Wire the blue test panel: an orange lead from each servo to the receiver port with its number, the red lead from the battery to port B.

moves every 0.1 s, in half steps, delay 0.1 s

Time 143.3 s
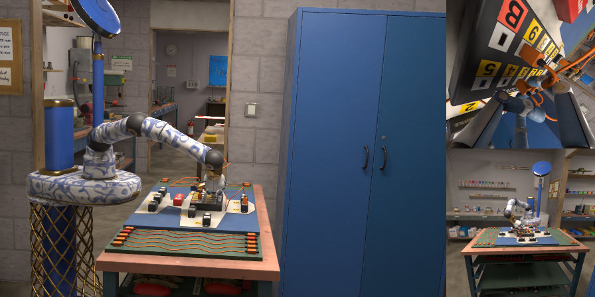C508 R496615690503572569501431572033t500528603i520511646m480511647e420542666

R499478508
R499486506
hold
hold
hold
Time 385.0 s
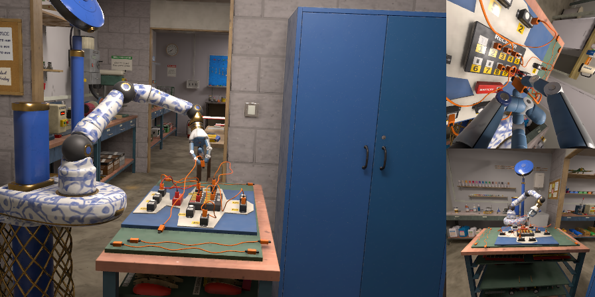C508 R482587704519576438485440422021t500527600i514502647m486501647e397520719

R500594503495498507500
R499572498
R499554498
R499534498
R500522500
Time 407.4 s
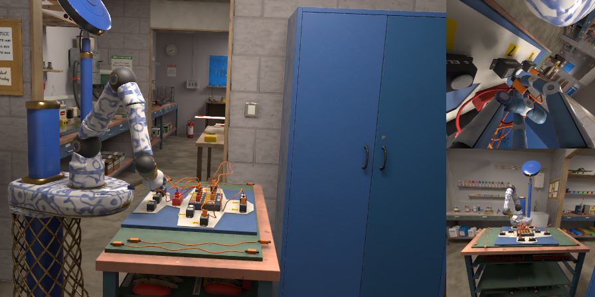C508 R436611690507557582501418557021t500528601i514500647m487503647e407501657

hold
hold
R498502501500502500500
R497506503501504502500
R497508503
R497508503501502502500
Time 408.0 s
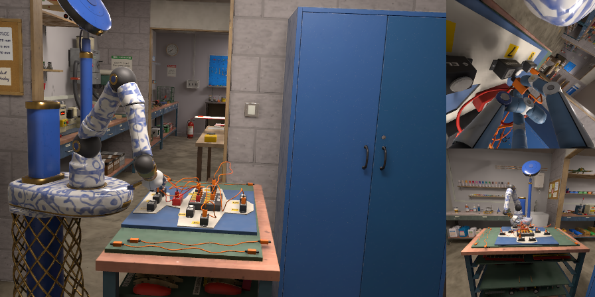C508 R436612690508557582502418557021t500528601i514500647m487503647e407501657

R498508501
R498510501
R500512500
R500514500
R500516497
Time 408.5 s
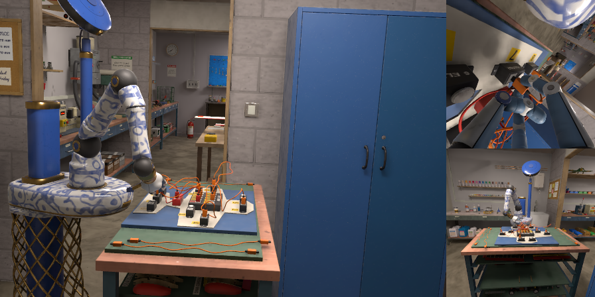C508 R435615691508556582503417556021t500528601i514501647m486503647e409503655

R500520497
R500522497
R500520500
R500512500
hold
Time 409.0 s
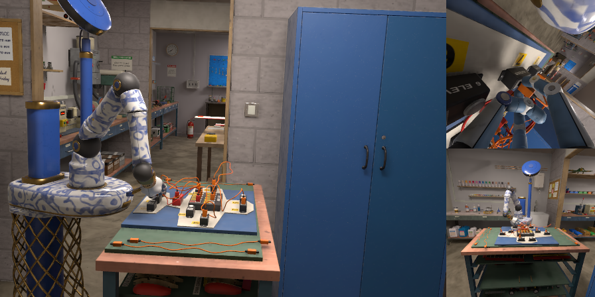C508 R435619690508556583503417556022t500528601i514504648m486504647e411506653

R501498502
R500492500
hold
R500496500
hold
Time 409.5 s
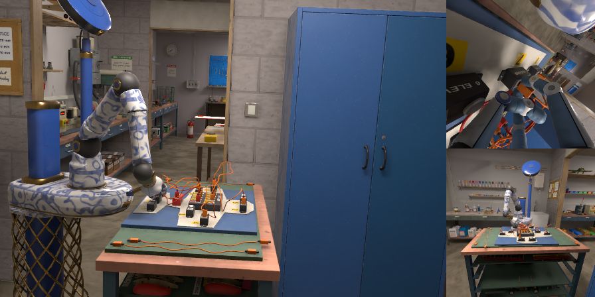C508 R435618690508556582503417556022t500528601i514502647m486502647e411506653

hold
Rt500500499i505503500m495503500
Rt500499498i506504499m494504499
Ri506504499m494504499
Ri507505500m493505500
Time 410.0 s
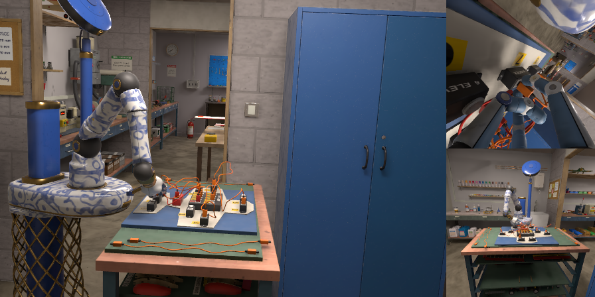C508 R435618690508556582503417556025t500528600i517503647m484503646e411505653

Ri503505501m496505501
Rt500501501i500505500m499505501
Rt500501502
Rt500501502i499502500m501503500
Rt500501502i499502500
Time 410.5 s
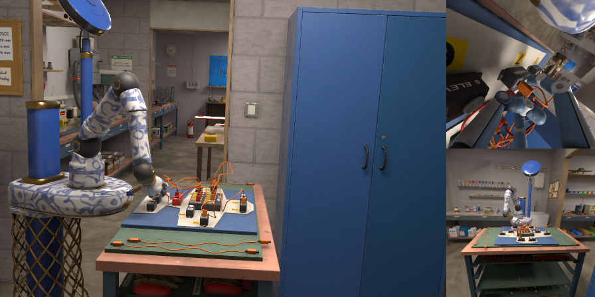C508 R435618690508556582503417556034t500529602i520511647m480511647e411505653

hold
Rt500500501
hold
R500498500
R500486500
R498474501
R497470505
R498474507
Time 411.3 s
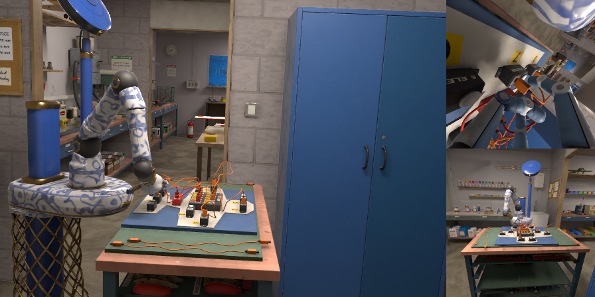C508 R435615690508556582503417556033t500528602i519511647m480511647e409503655

R498484504
hold
R500498500
hold
hold
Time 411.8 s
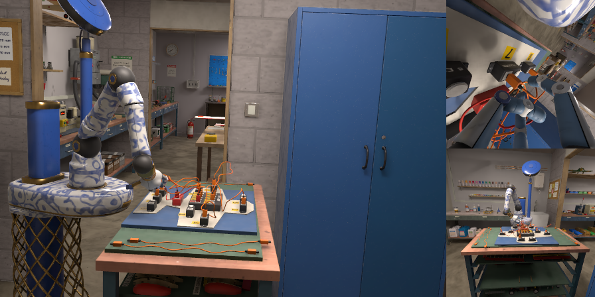C508 R435612691508556582503417556034t500528602i519511647m480511647e406501657

hold
Ri491495498m508496500
Ri486492493m514492493
Ri486492493m514492493
Ri487492492m514492492
Ri488493491m513493491
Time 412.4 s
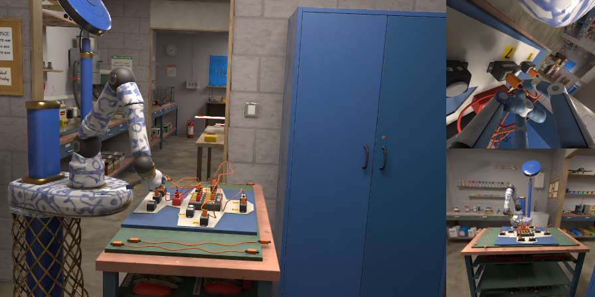C508 R435612691508556582503417556017t500529602i508505642m491505642e406501657

Ri487493491m513494491
hold
Ri488496493m511497493
hold
hold
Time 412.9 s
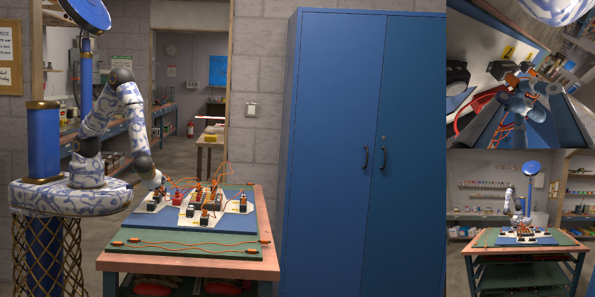C508 R435611691508556582503417556013t500528602i507502640m493502640e406501657

Rt500499498
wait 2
R503504500
R504508499
R503514497
R502518496
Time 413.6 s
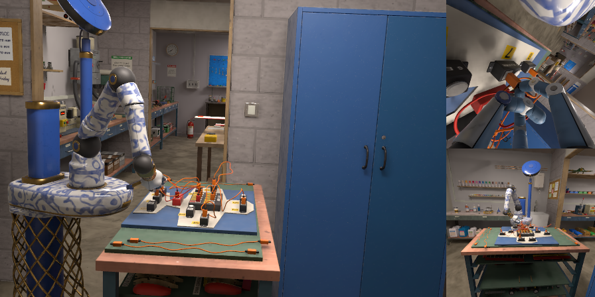C508 R435612691508556583503417556013t500527600i507503640m492503641e407501656

R500514497
Rt500501502
Rt500501501i489492492m512493492
Rt500500499
hold
R500502500t500499498
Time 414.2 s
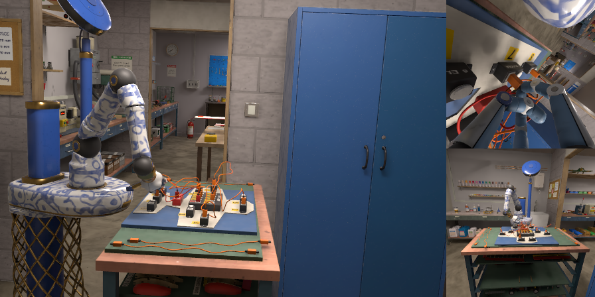C508 R435613691508556583503417556015t500528600i507506641m491506641e407502656

R500498500
hold
hold
hold
Rt500501502i506504499m494504499
hold
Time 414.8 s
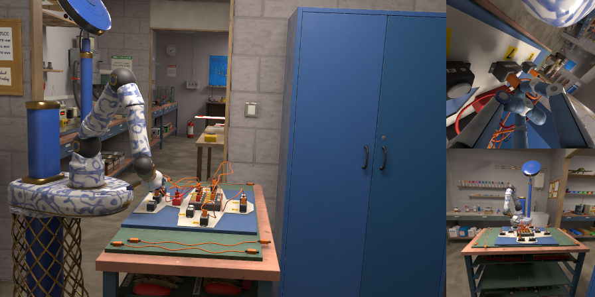C508 R435612691508556582503417556014t500527599i507504640m491504641e407502656

Ri506504499m494504499
Rt500500499i509505502m492505501
Rt500499498i511506506m491505505
Ri506503504m496503504
Ri502501503m500501503
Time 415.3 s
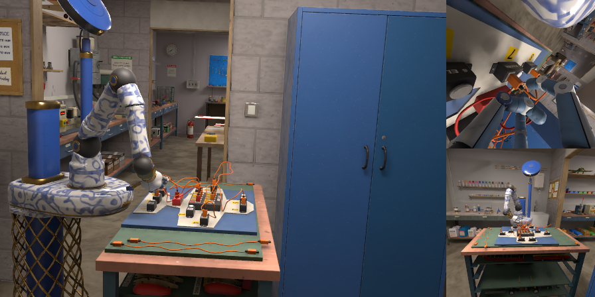C508 R435613691508556582503417556031t500528600i519511643m481510642e407502656

Ri500500503m501500503
Rt500500501m500500503
Rt500501501
Rt500501502
Rt500501502
R500498500
R500496497t500500501
R499492493
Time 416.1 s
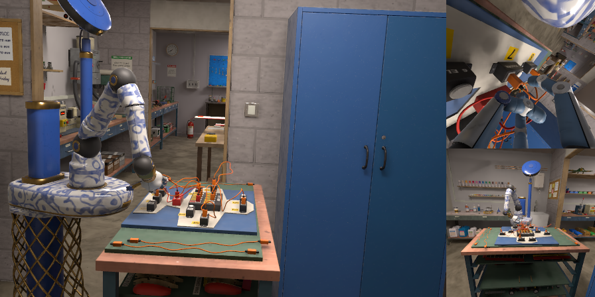C508 R435613691508556582503417556033t500528602i520511646m481511647e407501656

R499482486
R498470481
R498456476498500501500
R499444470498500504500
R500434462496502511500
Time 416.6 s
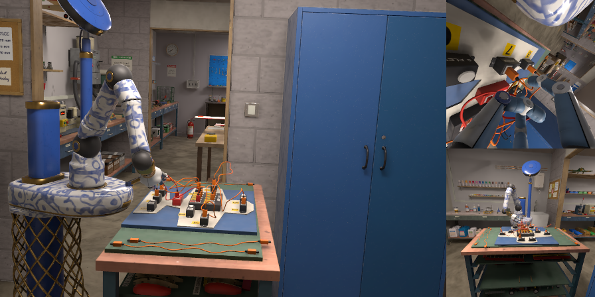C508 R435606687508557582504418557033t500528602i520511646m481511647e402498658

R502432455492504519500
R504438448487508528500
R507448438485510538500
R512464426479512548500
R517480417473516553500
